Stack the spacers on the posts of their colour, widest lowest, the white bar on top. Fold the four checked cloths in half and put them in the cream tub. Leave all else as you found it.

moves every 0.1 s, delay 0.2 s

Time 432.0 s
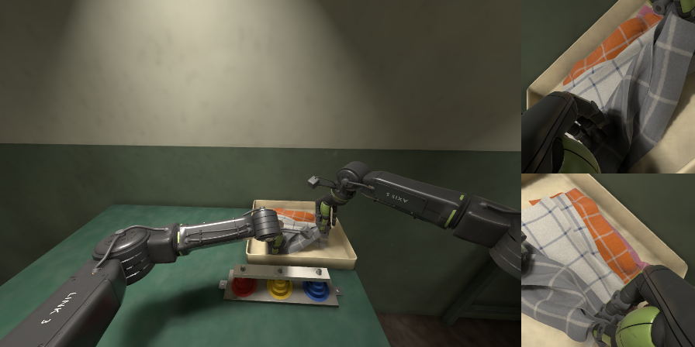C526 R556601367493595470491529595000t518542625i522554627m507553627r488547622l472549610e605548295 L516617363503600504479505402044t515483624i521424625m504424625r488423622l472421610e435571315

L499502499t500495500i500504500m500505500r500505500l500505500
Li500504500m500505500r500505500l500506500
Lt500499500i500504500m500505500r500505500l500505500
Li500504500m500505500r500505500l500505500
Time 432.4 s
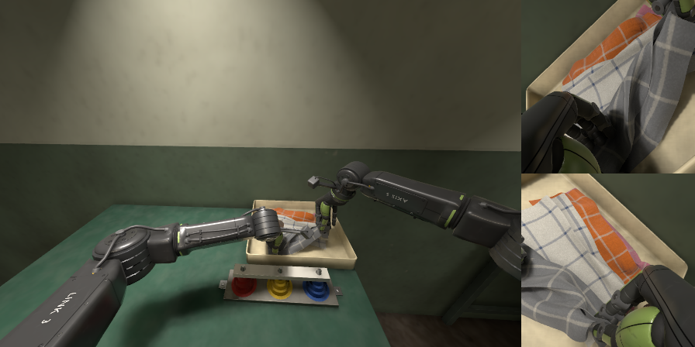C526 R556601367493595470491529595000t518542625i522554627m507553627r488547622l472549610e605548295 L516617362503600504479504402036t515481624i521429625m504430625r488430622l472427609e435571315

Li500504500m500505500r500505500l500505500
Li500504500m500505500r500505500l500505500
Li500504500m500505500r500505500l500505500
Li500504500m500505500r500505500l500505500
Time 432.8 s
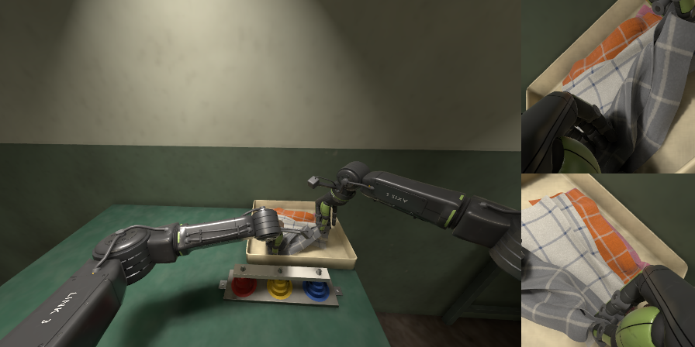C526 R556601367493595470491529595000t518542625i522554627m507553627r488547622l472549610e605547295 L516617362503600504479504402031t515481624i521434625m504436625r488436622l472433609e435571315

Li500504500m500505500r500506500l500505500
Li500504500m500505500r500506500l500505500
Li500504500m500505500r500506500l500505500
Li500504500m500505500r500506500l500505500
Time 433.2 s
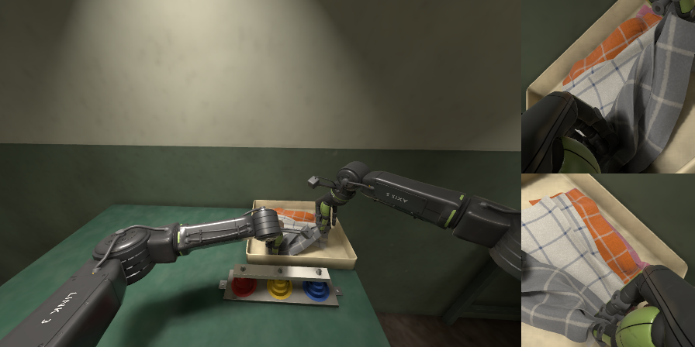C526 R556601367493595470491529595000t518542625i522554627m507553627r488547622l472549610e605547295 L516617362503600504479504402025t515481624i521439625m504442625r488443622l472439609e435571315

Li500504500m500505500r500506500l500505500
L499503499i500504500m500505500r500506500l500505500
Li500504500m500505500l501505500
Li500504500m500504500l501505500
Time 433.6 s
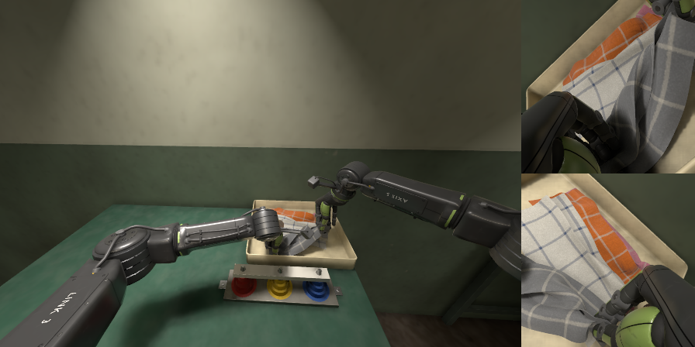C526 R556601367493595470491529595000t518542625i522554627m507553627r488547622l472549610e605547295 L516617362503600504479504402020t515481624i521445625m504448625r488450622l472446609e435571315

Li500504500m500503500
L499502499i500504500
Li500504500
Lt501485499m500501500
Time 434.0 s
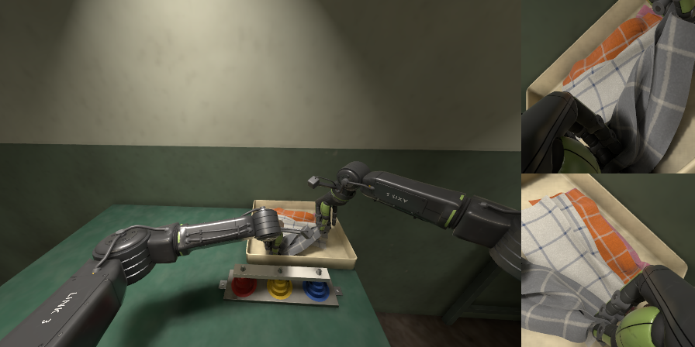C526 R556601367493595470491529595000t518542625i522554627m507553627r488547622l472549610e605547295 L516617363503600504479504402015t515481624i521450625m504453625r488453622l473451609e436571315

Lt502469493i499510496m500505498
Lt504456484i498517491m501509495
Lt504460481i497519489m501510494
L498502498t504462482i497520489
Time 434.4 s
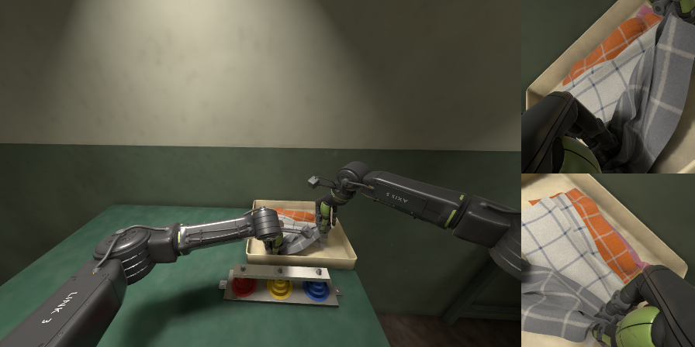C526 R556601367493595470491529595000t518542625i522554627m507553627r488547622l472549610e605547295 L516617363503600504479504402001t517470624i521453624m504455624r488453622l473451609e436571315

Li497521489
L499503498
Lt503462481i497522488
hold
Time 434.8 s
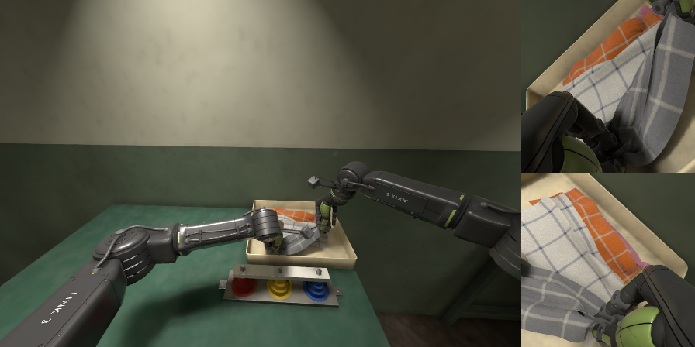C526 R556601367493595470491529595000t518542625i522554627m507553627r488547622l472549610e605547295 L516617363503600504479505402000t517468624i521452625m505455624r488453622l473451609e435571315

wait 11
R499497500 L498499499
R500495500501500501500 L498496500499500500500
R500493501 L498493500
R500492501501500500500 L499490500
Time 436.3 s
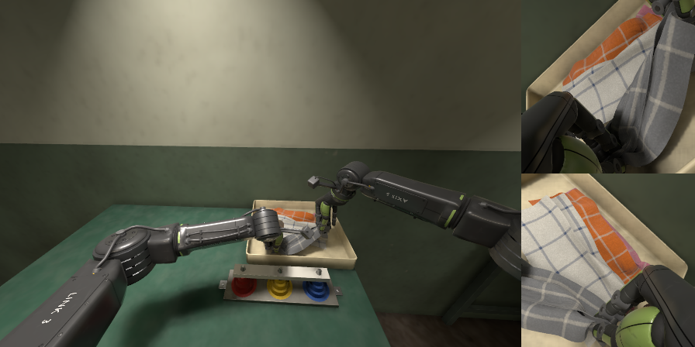C526 R556601367493595470490529595000t518542625i522554627m507553627r488547622l472549610e605547295 L516617363502600504479504402000t517468624i521452625m505454624r488453622l473451609e435571315

R499492501502500500500 L499487501499500499500
R500492502 L499486502
R500491503502500500500 L499485503499500499500
R500491503502500500500 L499483504499500499500
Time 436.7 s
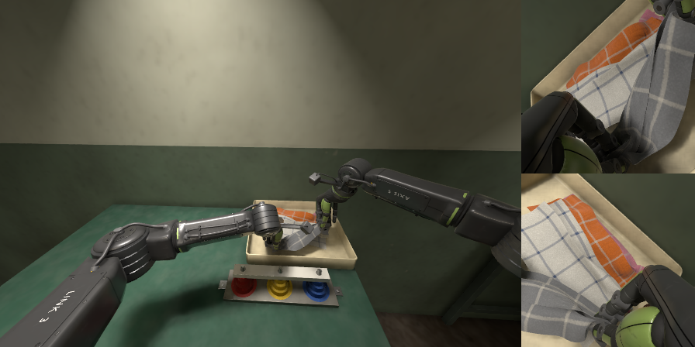C526 R556598368492596472490527596000t518542625i522554627m507553627r488547622l472549610e605546295 L516613363503600502479503402000t517468624i521452625m505454625r488453622l473451609e435568315

R499491503502500501500 L498483505498500499500
R500490504502500501500 L498483506
R500490506503500500500 L499483507498500499500
R500491506503501500500 L499483508
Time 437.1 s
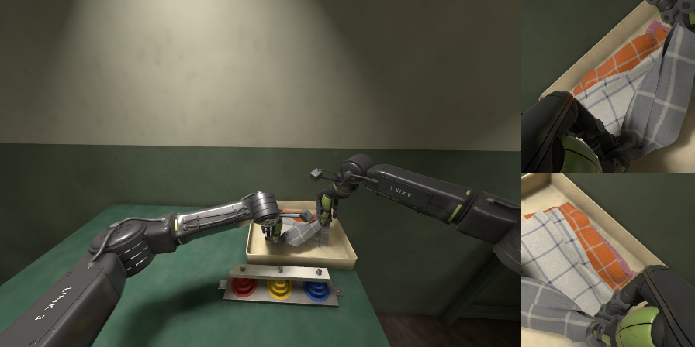C526 R557594370491596475490524597000t518542625i522554627m507553627r488547622l472549610e605545294 L516606365505600500479501402000t517468624i521452625m505454625r488453622l473451609e436565315

R499492507503501500500 L499482508499500499500
R499492508503500501500 L499482509498500499500
R500493509 L499483511498500499500e505488501
R500495509502500500500 L499485512499500499500
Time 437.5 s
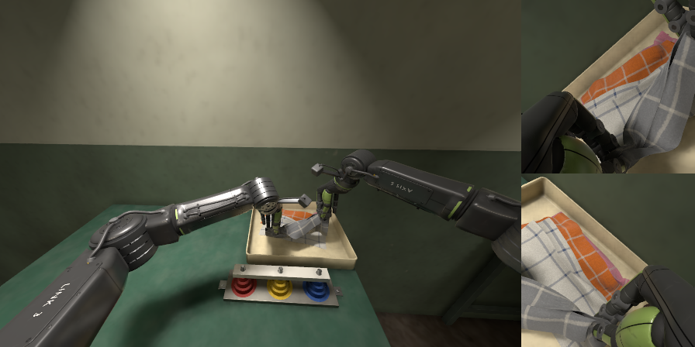C526 R557591373491597479491520597000t518542625i522554627m507553627r488547622l472549610e604545295 L516599369506600498479499402000t517468624i521452625m505454625r488453622l473451609e438562316

R500496509503500500500 L499486513499500499500
R500496509503500501500 L499488514498500499500
R500496509503501501500 L499490515
R499497509 L500492515499500499500
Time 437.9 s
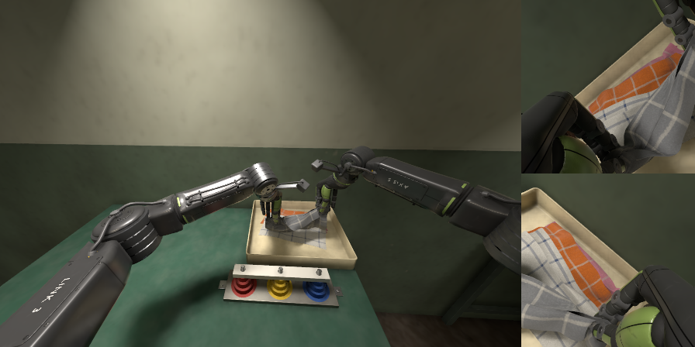C526 R558590378490598482490517598000t518542625i522554627m507553627r488547622l472549610e602545296 L516593374507600494479496402000t517468624i521452625m505454625r488453622l473451609e441558316

R500497508502500500500 L499494515499499499500
R500497508503500500500 L499496515499499499500
R500498507 L500497514499500499500
R499498506502500500500 L500497513
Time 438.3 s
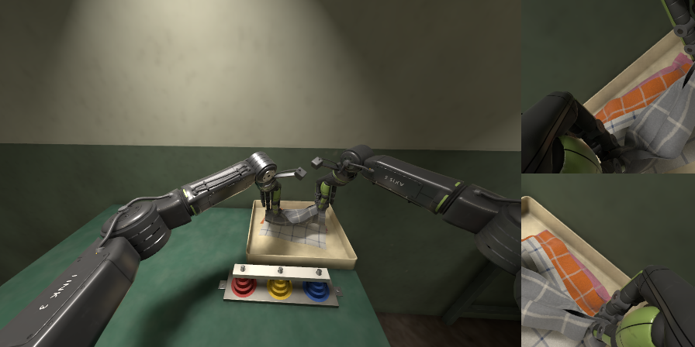C526 R558589382489598485491514599000t518542625i522554627m507553627r488547622l472549610e600545298 L516590381508599492479494402000t517467624i521452625m505454625r488453622l473451609e446556317

R499498506 L499496511499500499500
R499498505502500500500 L499496509
R499498504 L499497508
R500498503 L499498506
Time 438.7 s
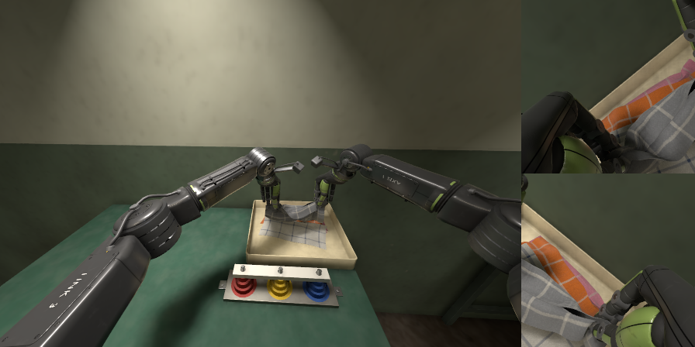C526 R558588386489599488491511599000t518542625i522554627m507553627r488547622l472549610e599545299 L516589387510599490479492403000t517467624i521452625m505454625r488453622l473451609e451555316

R499498501501500500500
L499499500
hold
hold
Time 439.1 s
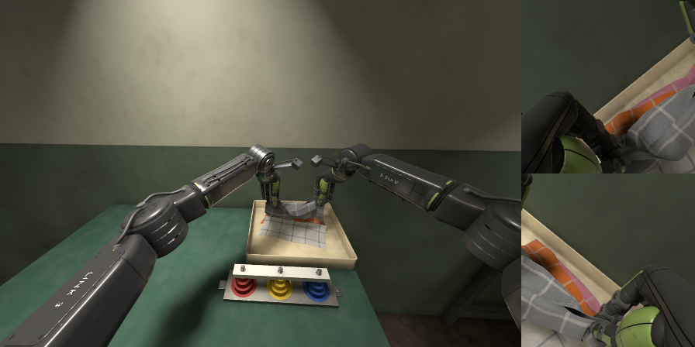C526 R558588387488599489491510599000t518542625i522554627m507553627r488547622l472549610e598545299 L516589389510599490479492403000t517467624i521452625m505454625r488453622l473451609e453554316

hold
hold
hold
hold
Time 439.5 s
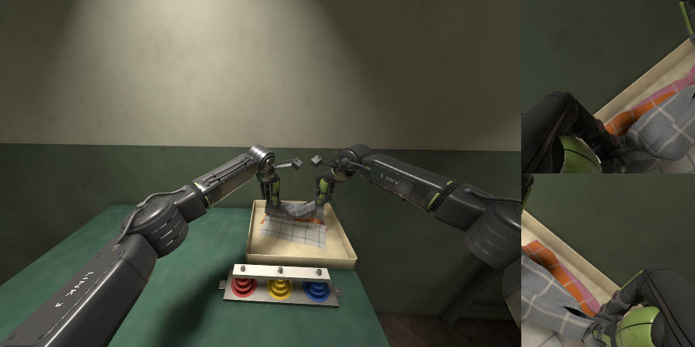C526 R558588387489599489491510599000t518542625i522554627m507553627r488547622l472549610e598545299 L517589389510599490479492403000t517467624i521452625m505454625r488453622l473451609e453554316

hold
hold
hold
hold
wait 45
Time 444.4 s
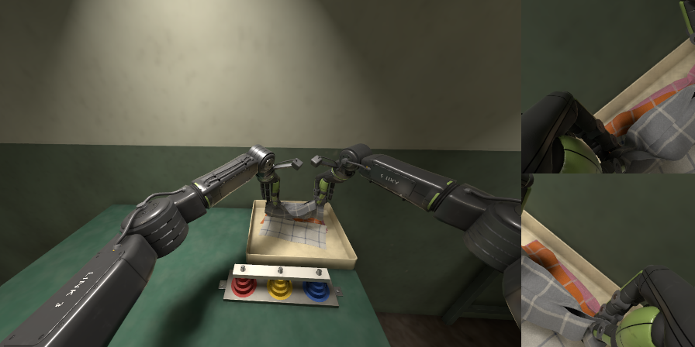C526 R558588387489599489491510599000t518542625i522554627m507553627r488547622l472549610e598545299 L517589389510599490479492403000t517467624i521452625m505454625r488453622l473451609e453554316

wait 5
R499499499
R499500500 L499501499
R499501501 L499503500
R499502501 L499504501
R499502501 L499504501
R500502501500500500500 L499504501
R499501500 L498504501
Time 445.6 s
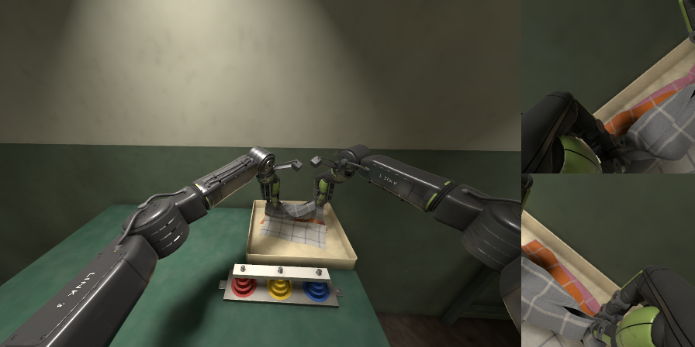C526 R558589388488599489491510599000t518542625i522554627m507553627r488547622l472549610e597546300 L517591390510599490479492403000t517467624i521452625m505454625r488453622l473451609e454555316

R499501500 L498504500
R499502500 L499504500
R499502500 L499505500
R499502500 L499505499
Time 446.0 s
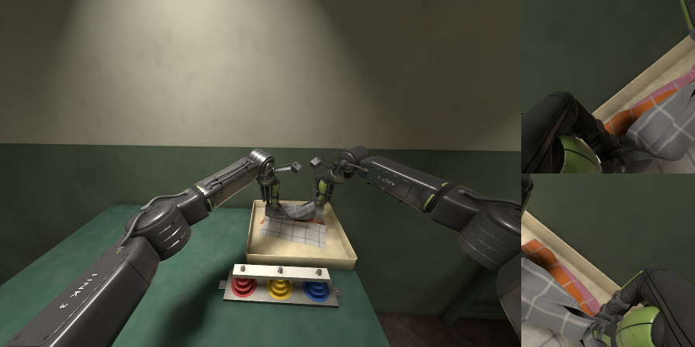C526 R558591389488599489491510599000t518542625i522554627m507553627r488547622l472549610e597547300 L517593391510599490479492403000t517467624i521452625m505454625r488453622l473451609e455556316

R500502500 L498504499
R499503499 L498504500
R499503499 L499505500
R499502499 L499505499499500500500
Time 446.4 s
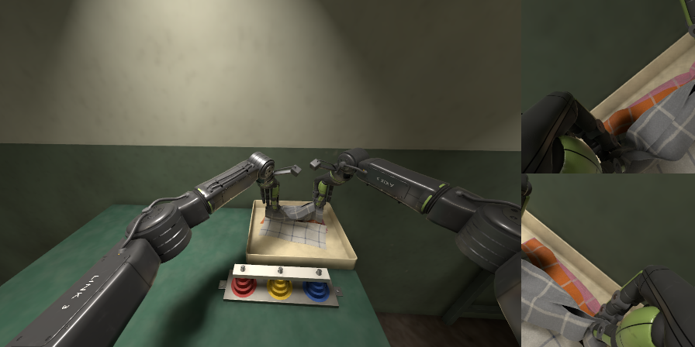C526 R558592389488599489491510599000t518542625i522554627m507553627r488547622l472549610e597548300 L516596391510599490479492403000t517467624i521452625m505454625r488453622l473451609e455558316

R499502499 L499504498
R499502499 L499504498
R499502499499500500500 L499504499
R499502499498500500500 L498505499498500500500
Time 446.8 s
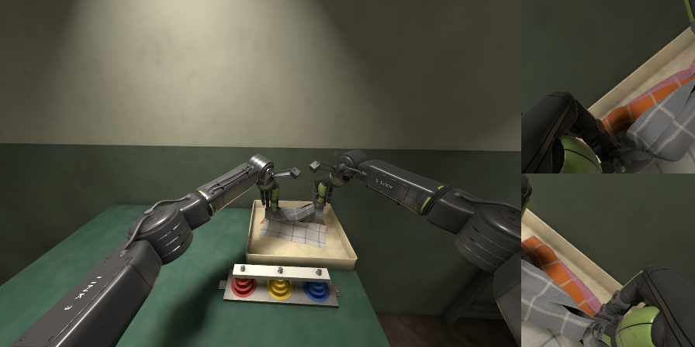C526 R558594389488599489491510599000t518542625i522554627m507553627r488547622l472549610e597548300 L516598391509599489479491403000t517467624i521452625m505454625r488453622l473451609e455559316

R498503498497500500500 L499505498
R499503498 L499504497498500500500
R499502496498500500500 L499503497498500500500
R499502495498500500500 L499503496498500500500
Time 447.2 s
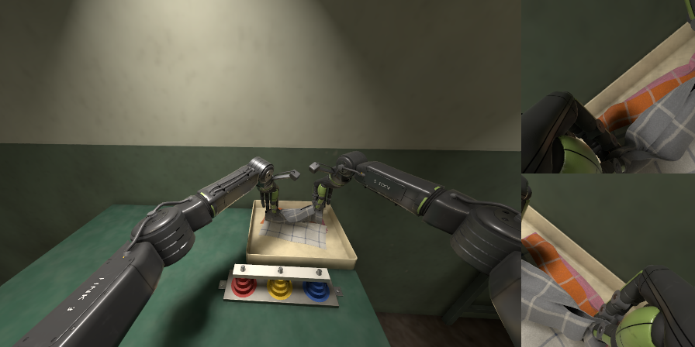C526 R558596389488598486491513599000t518542625i522554627m507553627r488547622l472549610e595549301 L516601391509599487479489403000t517467624i521452625m505454625r488453622l473451609e456560316

R499502495498500500500 L498503496498500500500
R499502495498500499500 L498503496498500500500
R499502494498500499500 L498503496498500500500
R499502494498500500500 L498502495
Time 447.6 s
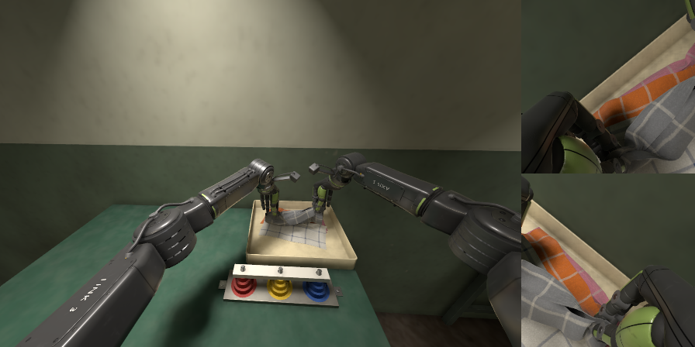C526 R558597387488598483491516598000t518542625i522554627m507553627r488547622l472549610e595549301 L516603390509598484479486403000t517467624i521452625m505454625r488453622l473451609e457561316

R500502494498500500500 L498502495499500500500
R499501494498500500500 L499502495498500500500
R499501494498500500500 L499502495498500500500
R499501494498500500500 L499501495498500500500
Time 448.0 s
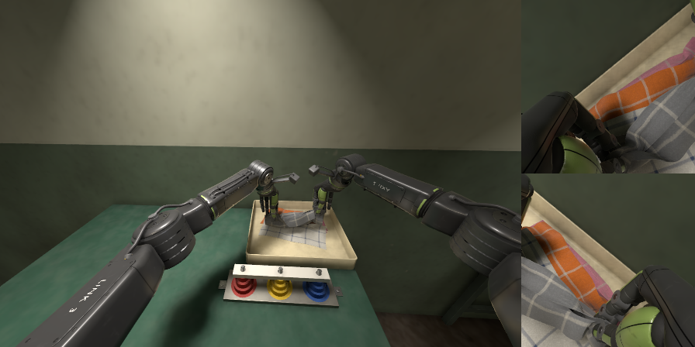C526 R558598385489597480491519598000t518542625i522554627m507553627r488547622l472549610e596550301 L516604389509598481479484404000t517467624i521452625m505454625r488453622l473451609e456561316

R499501494498500500500 L498501495498500500500
R499501494498500500500 L499501495498500500500
R499501494498500499500 L499501495
R498500494498500499500 L499500495499500500500
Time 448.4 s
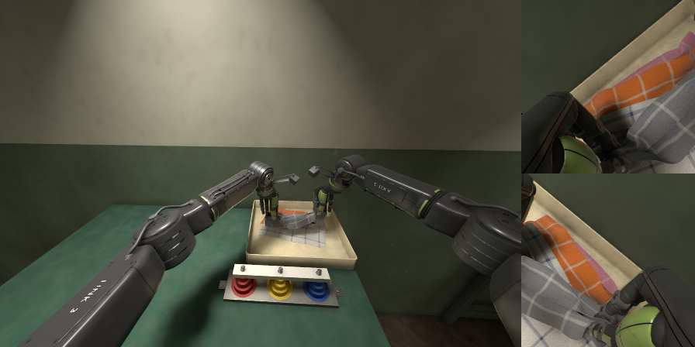C526 R558599383488597477491522597000t518542625i522554627m507553627r488547622l472549610e597550300 L516605387509597478479480404000t517467624i521452625m505454625r488453622l473451609e456562316

R498500494498500500500e499497500 L498500496498500500500
R499500493498500500500 L499500495498500500500
R500501493498500500500 L499500495498500501500
R499501494498500500500 L498500495
